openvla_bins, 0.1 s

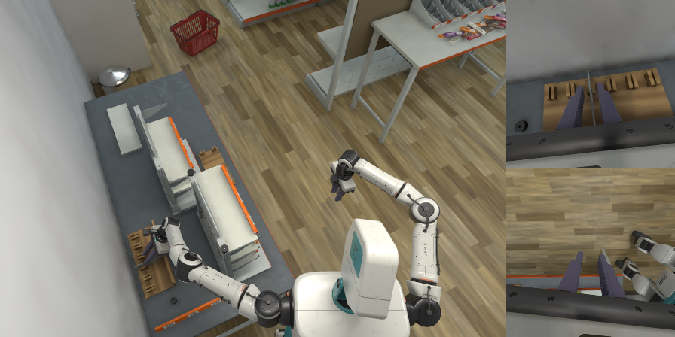R 352 110 1531, 1 54 84, 27 80 -53, 30. L -485 404 1651, -55 65 53, -42 -76 50, 27. Base. Camera 1709, -1 -54 -84

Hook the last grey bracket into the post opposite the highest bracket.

128 128 128 128 128 128 60 128 133 135 128 128 128 54 128 128 128
